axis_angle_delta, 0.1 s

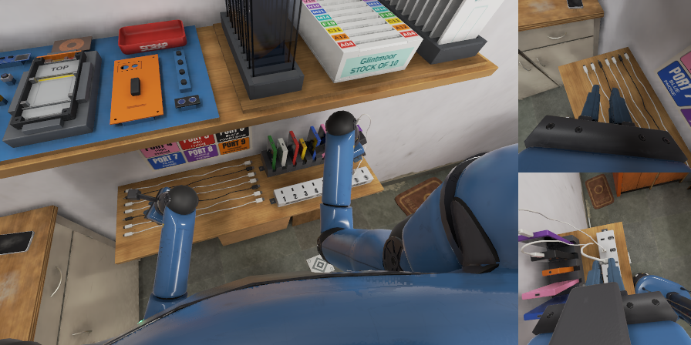R 445 -464 194, 0 -54 -84, -100 0 0, 15. L 449 234 168, 36 59 -72, 85 -52 0, 21. Base. Camera 96 -15 839, 50 -14 -86, -27 -96 0

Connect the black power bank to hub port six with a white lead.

right position: 0.0 -0.2 -0.1; rotation: 0.97 -0.22 0.05 0.2; gripper: 0.0
left position: 0.0 -0.2 0.1; rotation: 0.98 -0.17 0.06 0.2
base: 0.3 3.1 -0.1
